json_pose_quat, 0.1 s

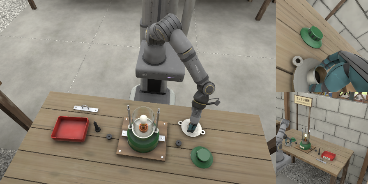R 460 237 28, 0 0 -100, 95 -31 0, 43, tips 13 11 104, 18 67 105, 3 67 105. Base. Camera 907 44 868, -59 -11 -80, -15 99 -2
{"arm": {"position": [0.460, 0.237, 0.028], "rotation": [0.002, 0.810, 0.586, 0.000], "gripper": 0.043, "thumb": [0.013, 0.011, 0.104], "index": [0.018, 0.067, 0.105], "middle": [0.003, 0.067, 0.105]}, "base": [0.000, 0.000, 0.000]}

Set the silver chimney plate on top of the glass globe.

{"arm": {"position": [0.460, 0.236, 0.028], "gripper": 0.026, "thumb": [0.013, 0.010, 0.104], "index": [0.018, 0.062, 0.105], "middle": [0.003, 0.062, 0.105]}}
